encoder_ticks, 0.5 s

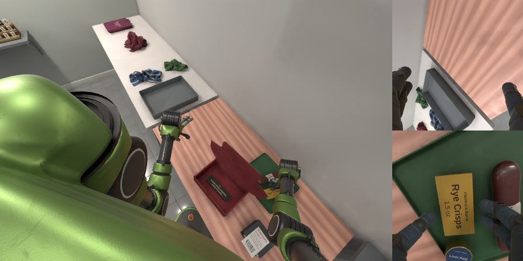R joints -2 20 53 -27 -101 -43, 512 -251 49, 1 1 -100, 68 73 1, 63, tips 0 -41 146, 12 39 147, -12 39 147. L joints 23 -7 118 -4 -108 -25, 477 369 251, 66 6 -75, -75 7 -66, 126, tips 0 75 145, 12 -74 147, -12 -74 147. Torso joints 812. Base. Camera 93 39 1005, 46 30 -84, 54 -84 0
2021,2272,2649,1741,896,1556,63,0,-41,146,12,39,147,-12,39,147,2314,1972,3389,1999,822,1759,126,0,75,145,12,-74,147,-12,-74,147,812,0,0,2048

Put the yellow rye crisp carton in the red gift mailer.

2021,2308,2530,1748,972,1595,38,0,-33,146,12,33,147,-12,32,147,2314,1972,3390,1999,822,1759,126,0,75,145,12,-74,147,-12,-74,147,812,0,0,2048
